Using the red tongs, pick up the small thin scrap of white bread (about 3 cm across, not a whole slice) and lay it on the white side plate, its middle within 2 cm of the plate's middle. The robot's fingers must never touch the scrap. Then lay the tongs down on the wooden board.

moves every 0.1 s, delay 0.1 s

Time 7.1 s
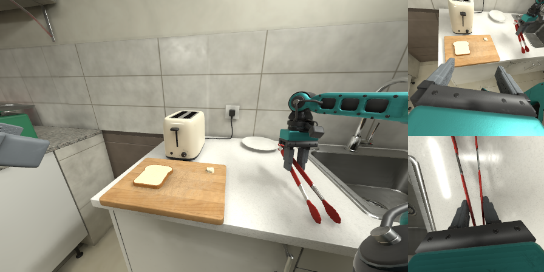C520 R575563347499599485400500504033e609510290 L445517288540556573588500452094e381544227

R500477495500518500500
R499480495500518500500
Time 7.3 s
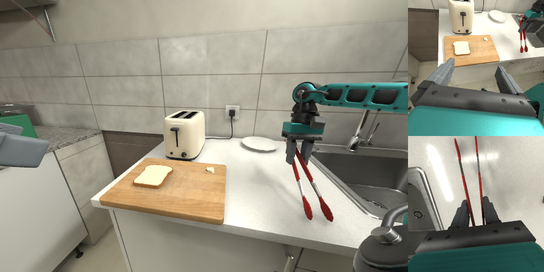C520 R575558346497599485402500517033e608507288 L445517288540556573588500452094e381544227

R499482495500518500500
R499483494499518500500
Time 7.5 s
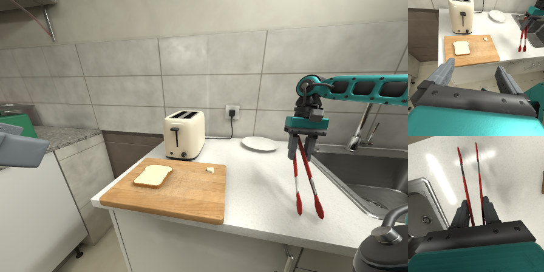C520 R574554345495599486405500531033e608505286 L445517288540556573588500452094e381544227

R496485493498518501500
R492487493497518502500
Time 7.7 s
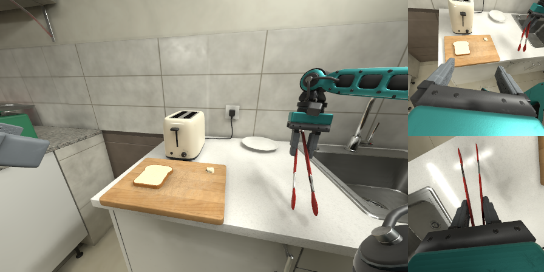C520 R574551343493599485410500544033e608503284 L445517288540556573588500452094e381544227

R489492494496517503500
R486496495495517503500
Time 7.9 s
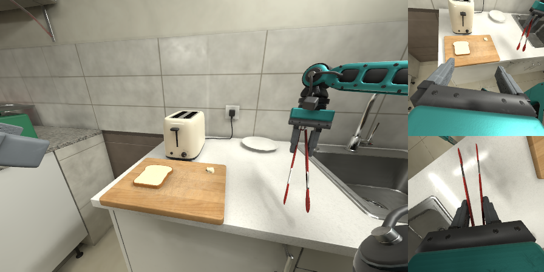C520 R571549342488598484417499556033e607502284 L445517288540556573588500452094e381544227

R484499496495517504500e497494500
R484502497495517504500e497495500
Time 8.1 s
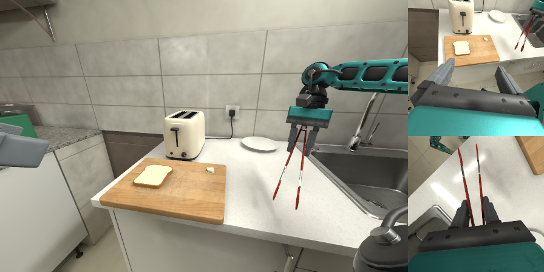C520 R568549341483597482425500566033e607501283 L445518288540556573588500452094e381544227

R485504498495517505500e499498500
R485504500495517506500
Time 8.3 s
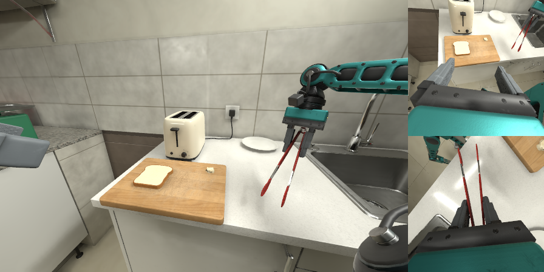C520 R564550340478596481435500576033e606500283 L445518288540556573588500452094e381544227

R485504500496516506500
R485505500496516506500
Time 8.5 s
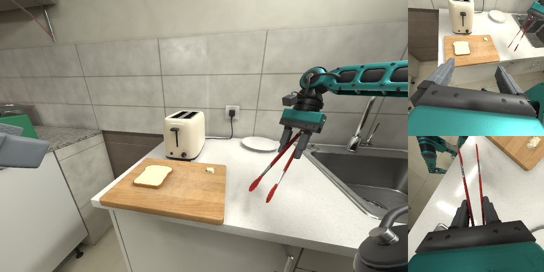C520 R561551340471594481445500584033e607500283 L445518288540556573588500452094e381544227

R485504500497517506500
R485504500497517507500
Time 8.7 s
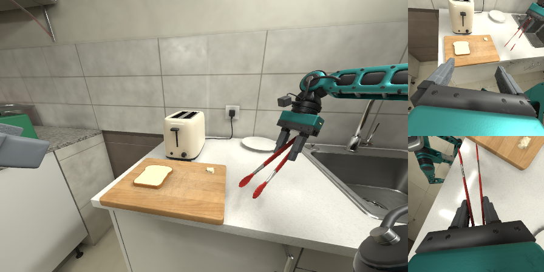C520 R557552340464592483457500590033e607500282 L445518288540556573588500452094e381544227

R485504500497516507500
R486505502498516507500
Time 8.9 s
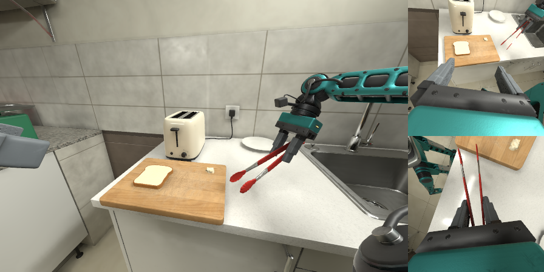C520 R554553341457589486469500595033e608501281 L445518288540556573588500452094e381544227

R486505502498516508500
R485504501498516508500e502498490
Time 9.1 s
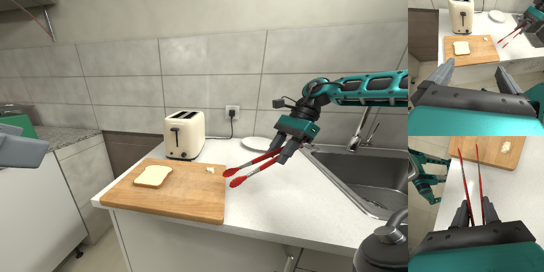C520 R551554341451586490481500598033e608501279 L445518288540556573588500452094e381544227

R485504501499516508500e501496489
R485505502500516508500
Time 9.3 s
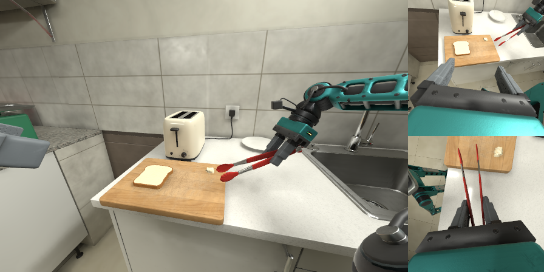C520 R547555341445583496494500600033e609500277 L445518288540556573588500452094e381544227

R486506502500516508500
R486507503501517508500
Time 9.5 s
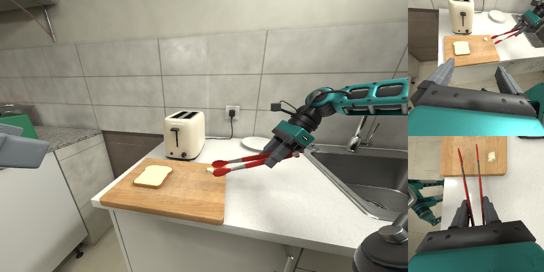C520 R544557342440580504506500600033e609500275 L445518288540556573588500452094e381544227

R486509503501517508500
R487510502502516508500
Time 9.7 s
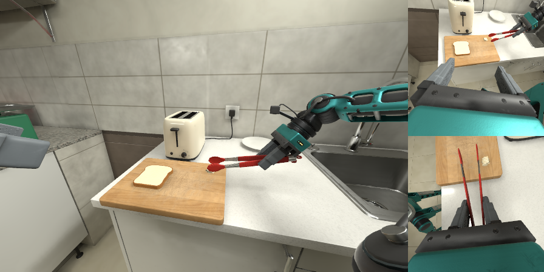C520 R541559342436576513520500598033e610500272 L445518288540556573588500452094e381544227

R489512503502516508500
R491514503502515508500
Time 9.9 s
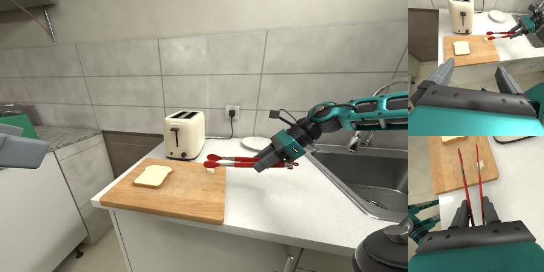C520 R538561343434572522532500595033e610500270 L445518288540556573588500452094e381544227

R494516502502512506500
R497516501502508503500
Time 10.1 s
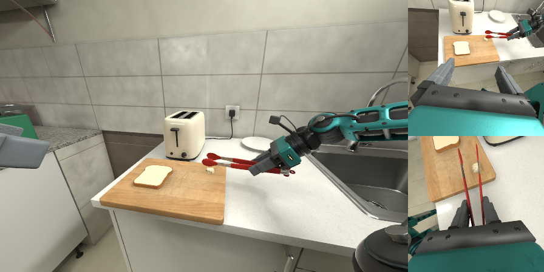C520 R537565344433568529541501591033e610500270 L445518288540556573588500452094e381544227

R499511501501504502500
hold
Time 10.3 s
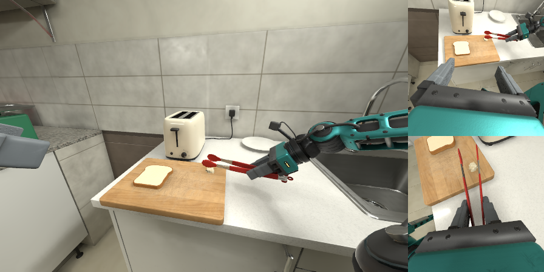C520 R536568344433567532544501590033e611501270 L445518288540556573588500452094e381544227

R500500500
R500500500501500500500
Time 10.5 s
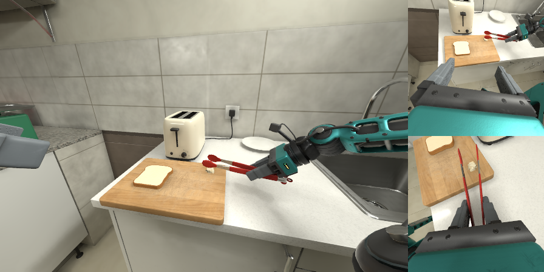C520 R536568344433567533544501590033e611501270 L445518288540556573588500452094e381544227

R500500500
hold
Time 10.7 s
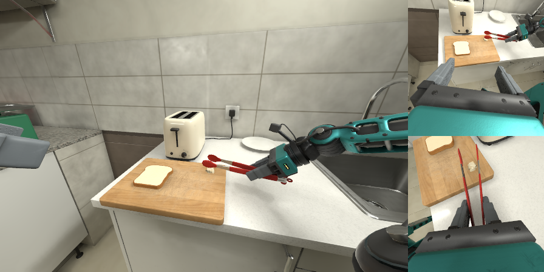C520 R536568344433566533544500590033e611501270 L445518288540556573588500452094e381544227

R500500499500500499500
R502504500498500497500
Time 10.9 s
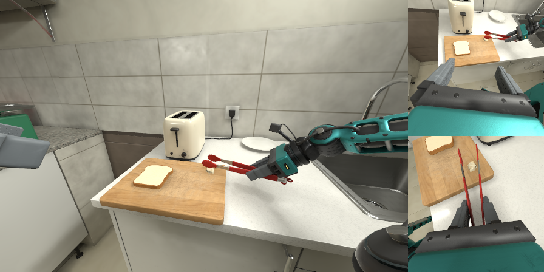C520 R536568344434567533544500590033e610501270 L445518288540556573588500452094e381544227

R504509500497500495500
R503510500498500496500
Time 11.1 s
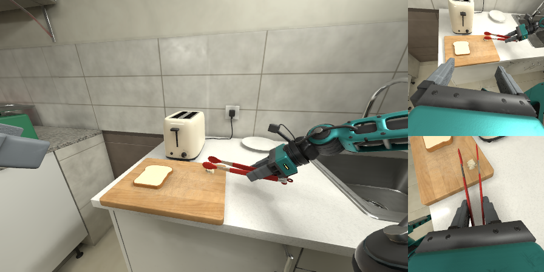C520 R537570344436570531544500590033e609499272 L445518288540556573588500452094e381544227

R502507500499500498500
hold
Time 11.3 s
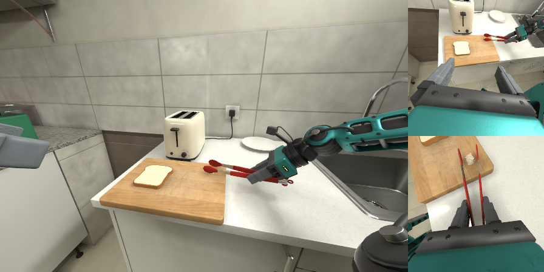C520 R538572344437572531544500590033e609498273 L445518288540556573588500452094e381544227

R500501500
R500500500500500500490
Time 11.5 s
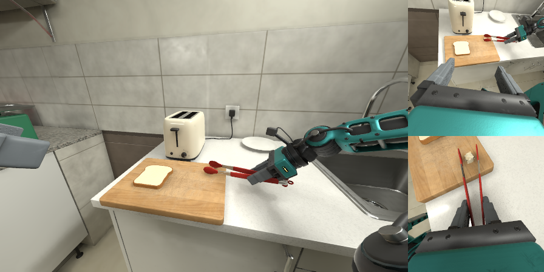C520 R538572344438572531544500590033e609498273 L445518288540556573588500452094e381544227

hold
hold
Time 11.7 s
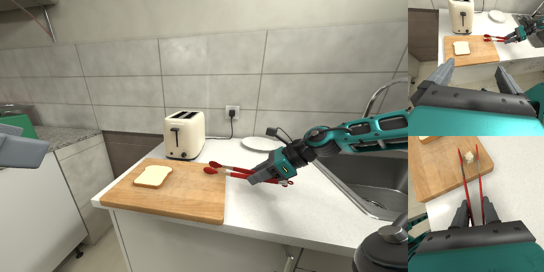C520 R538572344438572530544500590027e608498273 L445518288540556573588500452094e381544227

hold
hold
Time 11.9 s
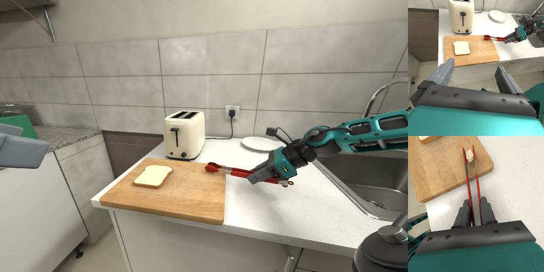C520 R538572344438572530544500590025e608498273 L445518288540556573588500452094e381544227

hold
R500490500
R502480503501501500500
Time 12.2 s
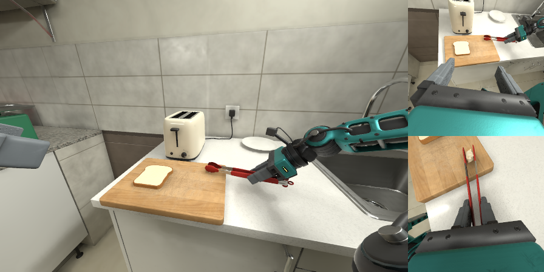C520 R538572344438572530544501590025e608498272 L445518288540556573588500452094e381544227

R509476512501507500500
R517480521500512501500
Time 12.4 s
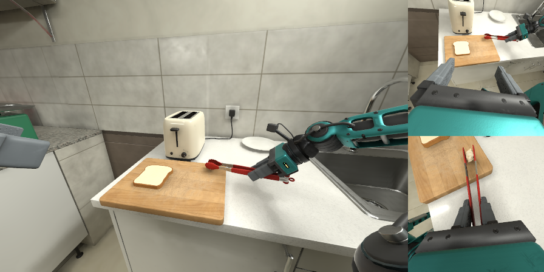C520 R539567345439572532546500589025e607496270 L445518288540556573588500452094e381544227

R522489526500515501500
R524498529501517501500
